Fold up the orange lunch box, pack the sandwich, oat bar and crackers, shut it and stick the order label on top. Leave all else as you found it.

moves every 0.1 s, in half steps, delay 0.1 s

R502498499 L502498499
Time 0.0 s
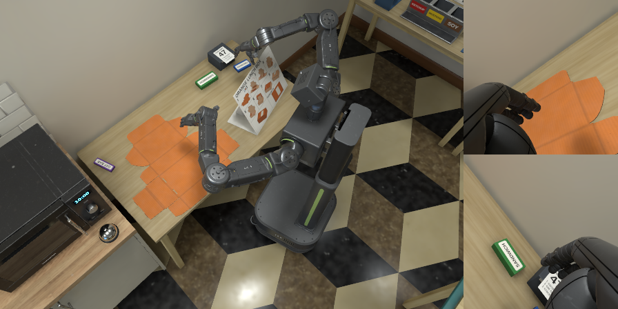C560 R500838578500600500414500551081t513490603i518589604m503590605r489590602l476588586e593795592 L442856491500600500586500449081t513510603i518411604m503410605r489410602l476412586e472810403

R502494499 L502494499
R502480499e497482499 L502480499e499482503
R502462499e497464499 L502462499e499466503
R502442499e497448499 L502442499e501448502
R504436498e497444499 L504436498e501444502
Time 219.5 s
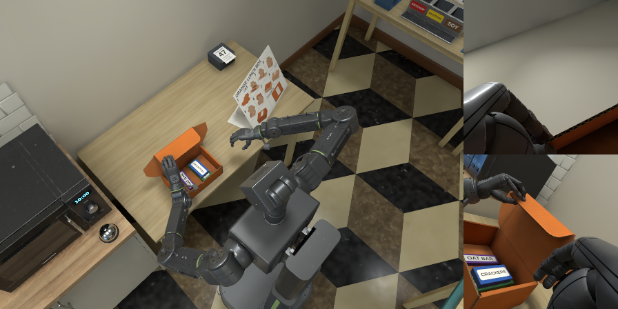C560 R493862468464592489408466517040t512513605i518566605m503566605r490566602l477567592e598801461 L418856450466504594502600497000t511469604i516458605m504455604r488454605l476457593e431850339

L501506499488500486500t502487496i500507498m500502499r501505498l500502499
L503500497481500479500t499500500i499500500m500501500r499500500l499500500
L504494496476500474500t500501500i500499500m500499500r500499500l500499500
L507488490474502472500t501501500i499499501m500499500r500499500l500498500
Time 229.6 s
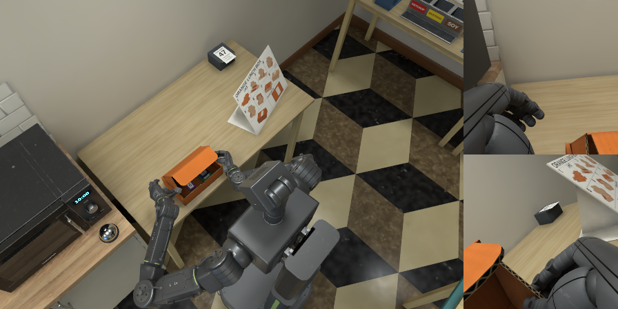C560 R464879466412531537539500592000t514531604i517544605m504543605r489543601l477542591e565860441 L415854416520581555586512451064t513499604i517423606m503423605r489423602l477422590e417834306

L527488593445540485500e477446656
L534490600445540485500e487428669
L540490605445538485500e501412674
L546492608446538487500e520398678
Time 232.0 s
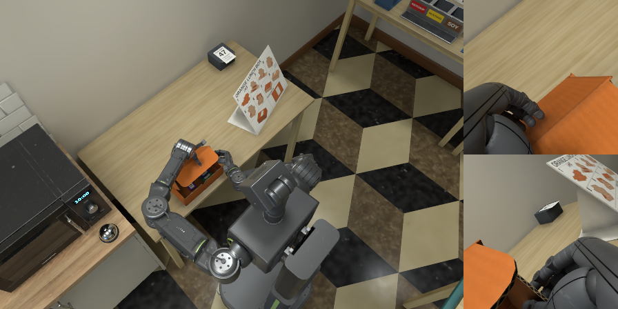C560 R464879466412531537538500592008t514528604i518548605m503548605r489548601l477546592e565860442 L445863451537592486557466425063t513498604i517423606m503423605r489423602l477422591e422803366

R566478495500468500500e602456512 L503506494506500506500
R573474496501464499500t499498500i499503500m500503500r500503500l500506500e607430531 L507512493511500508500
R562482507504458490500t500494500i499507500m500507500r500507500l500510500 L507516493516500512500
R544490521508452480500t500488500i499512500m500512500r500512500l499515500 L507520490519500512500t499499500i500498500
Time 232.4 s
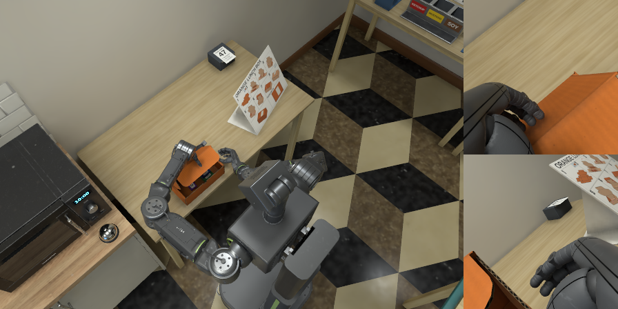C560 R472877465408531524526500597024t513520604i518556605m503556605r489556602l477556592e578854443 L445864451535593488557468424065t513500604i517423606m504422605r489423602l477422591e422803366

R527500532512448470500t500484500i500516500m500516500r500516500l500515500 L506522491520500514500t499498500i500500499m499500500
R519504538515446467500t500484500i500516500m500516500r500516500l501513498 L504522490520500514500
R515504539515446464500t500490500i500511500m500511500r500511500l501507498 L504522490520500514500t500493501i500501500m500501500r500504500l500503501
R513506538515446464500r500506500l500505498 L504520490520500514500t500490501i500502501m500502500
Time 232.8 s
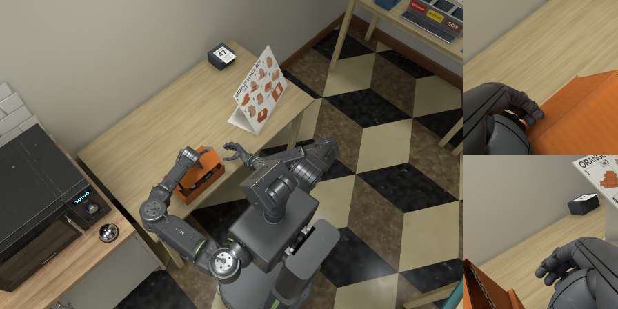C560 R478876468409542501499493600055t513505605i518573605m503573605r489573602l477575592e588839453 L446867450528596497559480422065t513500604i517423605m503422605r489423602l477422591e420804363

R509504537515446464500l499505498 L506522491521500515500t500490501i500503501m500503500r500504500l500503501
R506506537514446466500 L504522493519500515500t500492500m500503500r500503500
R501504531512450470500 L503516494514500511500t500495500i500501500m500502500
R498502525511456474500 Lt500497500i500499500r500501500
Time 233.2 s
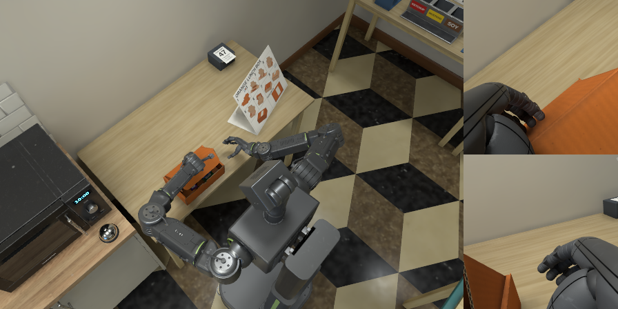C560 R480878474422559480468489594066t513500605i517578605m503578605r489579602l477577591e590826459 L446870449520598507560493420059t513496605i517425606m503424605r489427602l478427592e419807361

R496502521511460477500 L500506497t500498500i500498500m500499500
R493504521512462476500 Lt500499500m500499500
R492506523517462474500 Lt500499500
R485506527524462473500
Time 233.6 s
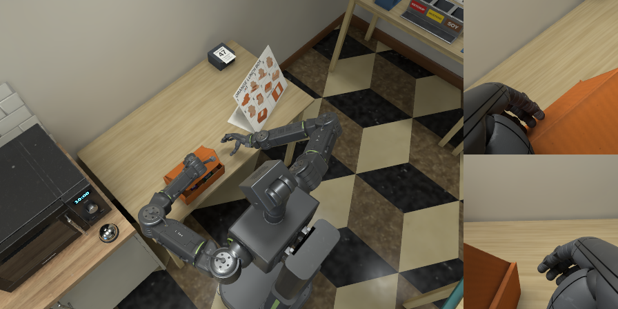C560 R479880477437570467445489583066t513500605i517578605m503578605r489579602l477577591e585816466 L446871449518598511560498420060t513497605i517424606m503424605r489428602l478427592e419808360

R475508532531460471500 Lt500499500i500499499
R464510535539460471500
R454510539542458471500 Li500499500
R448510539545458471500
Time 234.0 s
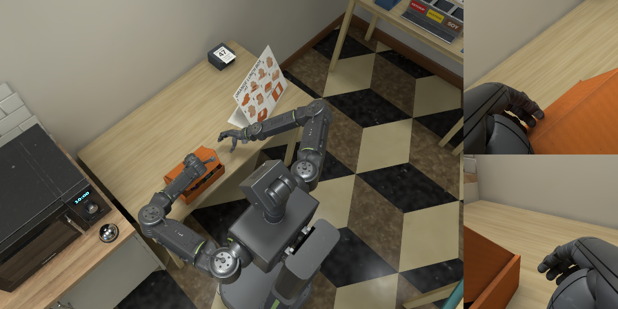C560 R476882481455583466427488568066t513500605i517578605m503578605r489579602l477577591e573805472 L446871449518598511560498420062t513498604i517423605m503424605r489428602l478427592e418808360

R444512541545458471500
R441514538545458474500
R440516536545458474500
R441520529542458474500
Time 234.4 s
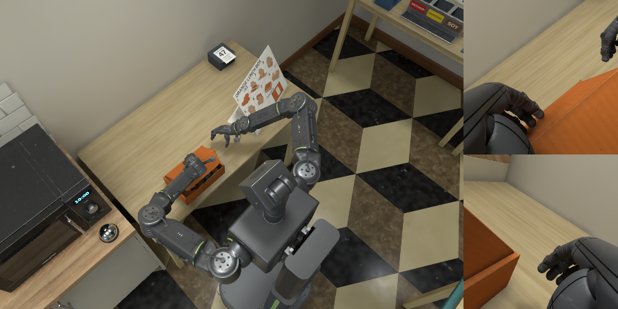C560 R468885488475595480412486546066t513500605i517578605m503578605r489579602l477577591e555797475 L446871449518598511560498420063t513498604i517422606m503424605r489428602l478427592e418808360

R441524521541460475500e395498488 Lt499498500e501500501
R429534498534462480500
R410550466522464488500
R412550453511470494500
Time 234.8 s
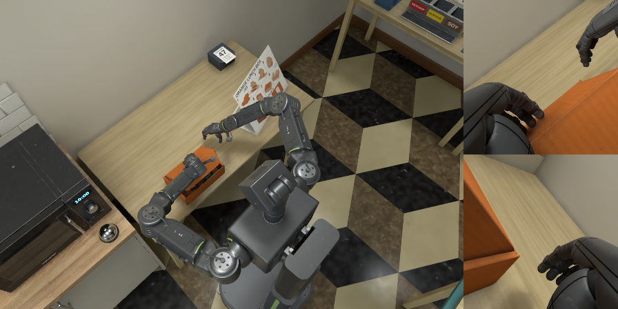C560 R459889493490599497403491522066t513500605i517578605m503578605r489579602l477577591e538796474 L446871449518598511560498420063t513499604i517422606m503424605r489428602l478427592e419808360

R437538459
hold
hold
hold
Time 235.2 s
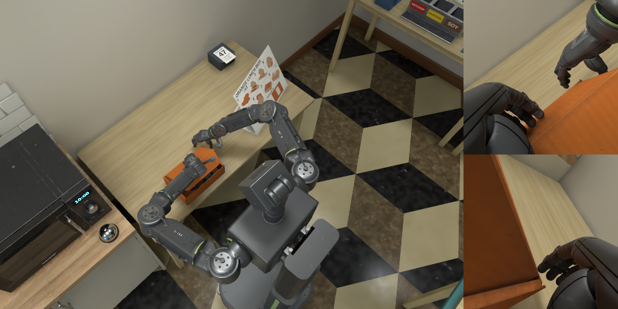C560 R448895487494600500401494509066t513500605i517578605m503578605r489579602l477577591e529804471 L446871449518598511560498420063t513499604i517422606m503424605r489427602l478427592e419807360

hold
R510500493
R520504488 L499502499501500501500t500496501i500501500
R527506484 L504506499507500504500t500490501i500504500m500502500r500501500
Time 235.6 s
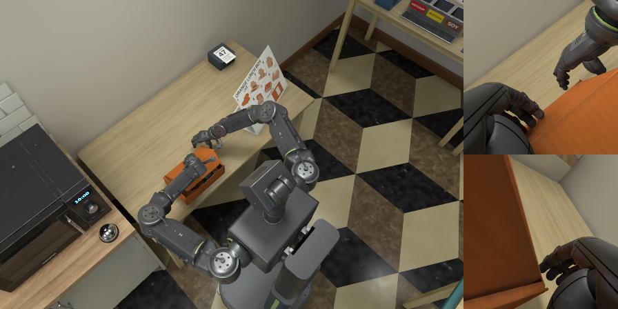C560 R448896487493600500401493509066t513500605i517578605m503578605r489579602l477577591e529805471 L446871449518598511560498420063t513499604i517422606m503424605r489427602l478427592e419807360

R527506484 L508512500513500510500
R521504487 L511518500517500514500
L511520500521500515500i500502500m500502500r500502500l499500499e506526500
L510518498523500517500l499501499
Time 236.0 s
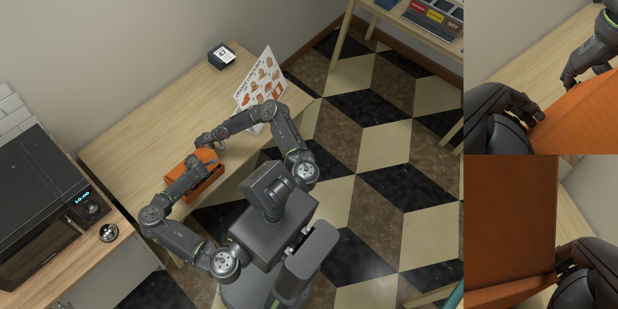C560 R452897485493600501401493509066t513500605i517578605m503578605r489579602l477577591e530803472 L447872449514598516560504420058t513496605i517425606m503425605r489427602l478427592e419809360

L508518497523500517500t501493500m500502500l499500499
L507516496523500517500
Ri501498501 L506516494523500517500r500502500
L506514494523500517500
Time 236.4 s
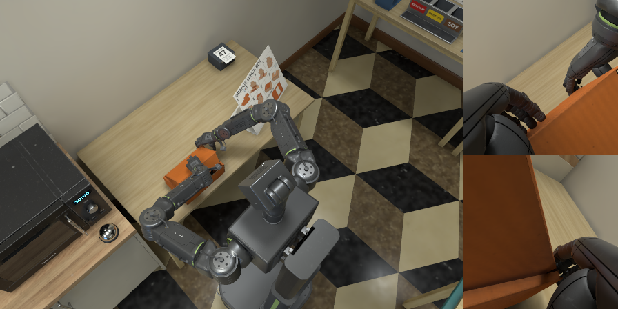C560 R452897485493600500401493509067t513500605i517580605m503578605r489579602l477577591e530802472 L448875449506596527559518421055t512494605i517427606m503426605r489429602l478430593e419814359

L506514494523500517500t501495500
Ri502496501 L506514494523498517500
L506514491523498517500e508534494
Ri502496501 L507514490523500517500
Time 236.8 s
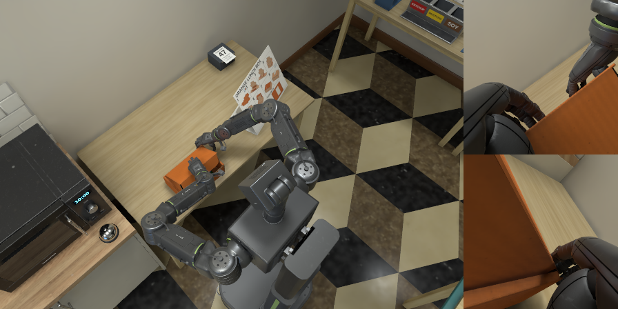C560 R452897485493600500401493509067t513500605i517581605m503578605r489579602l477577591e530802472 L449877449498592538557533424054t513493605i517427606m503427605r489429602l478430593e420819357

Ri501496501 L507514490523500517500
Ri501495500 L507514490523500517500
L507514490523498517500t499493500i500503500m500504500r501502500l499500499
L508514489523498519500l499500499
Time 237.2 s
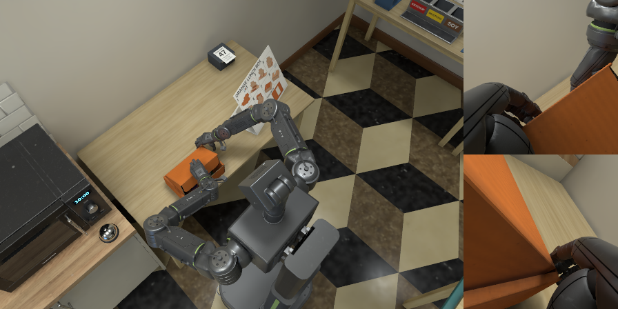C560 R452897485493600500401493509066t513500605i518579606m503578605r489579602l477577591e530802472 L450878448490587549553546429053t514493605i517427606m503427605r489429602l478430593e421824356

L511518486522500518500i500504500m500504500l499500499
L517522480519500515500t499494500m500504500r500503500l499500498
Ri500498501 L521524478514500511500e518550481
Ri500499501 L519520480t500494499m500505499
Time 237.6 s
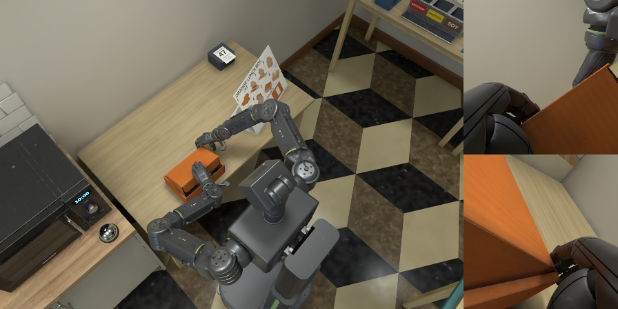C560 R453897485493600500401493509065t513500605i518577605m503578605r489579602l477577591e530802472 L451881447482579558548559435049t513490605i517428606m503428605r490429602l477433594e423830355

Ri500501500
Ri499502500
Ri499502499 Li500504500l500501500
hold
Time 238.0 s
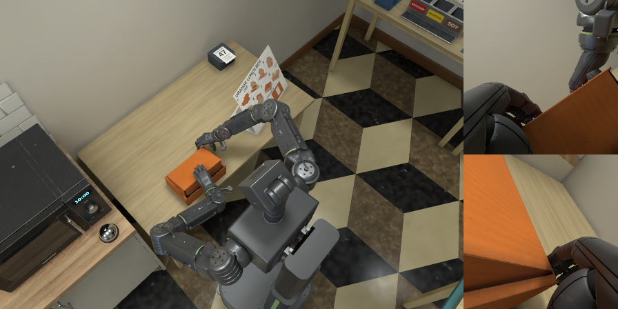C560 R453897485493600500401493509065t513500605i518577606m503578605r489579602l477577591e530802472 L453883445480577561547562437049t513489604i517428606m503428605r489429602l477432592e425835353

Ri500501500
Ri500501500 L504500493494500494500t500497500i500502500m500502500r500501500
L513502487481500485500t500499500i500499500m500499500r500499500l500499500
R504486504t500505500i500495500m500495500r500495500l500495501 L518504484470502476500t500501500l500498500
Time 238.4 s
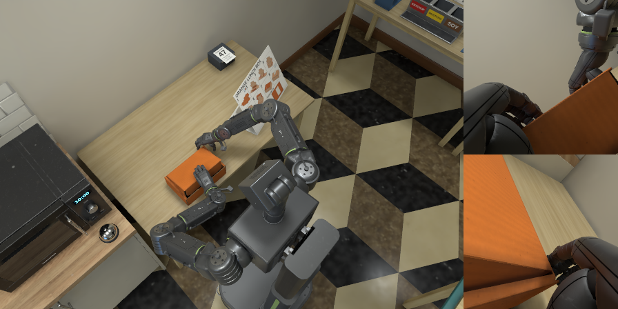C560 R453897485493600500401493509066t513500605i518579605m503578605r489579602l477578591e530802472 L454883444481578560547561436049t513490604i517428606m503428605r489429602l477433592e425835352

R512464517501502499500 L518510487463502472500t500501500i500499500m500499500r500499500l500497500
R522444529500502497500t500505500i500495500m500495500r500495500 L514516491461502471500t500502500i500498500m500499500r500499500l500497500e489472511
R533432535t500504500i500496500m500496500r500496500l499501499 L507526496460500470500t500503500i500497500m500498500r500498500l500497500e493472516
R546428536499500496500t500504500i500498500m500499500e564468515 L503530500464500474500t500507500i500495500m500497500r500496500l500494500e497478517
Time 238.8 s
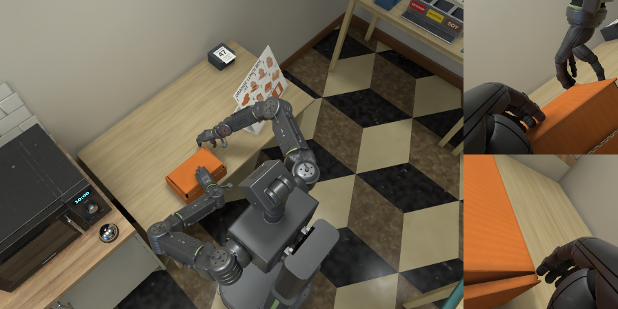C560 R454892488494600501401494510056t513505605i517573605m503573605r489574602l478570593e532800473 L456885442493590544554540426054t513492604i517426606m503424605r489426602l477430592e423832352

R556428537499500496500t500512500i500494500m500497500e578476514 L500528503471500478500i500497500m501497500r500496500l500494499e500484514
R550440532t500501500i500499500m500499500e568486510 L499522501481500485500i500500499
R533460521500500497500l499503499e547498506 Li500501500r501500500l500498499
R516480507e520502503 L499506499r500501500
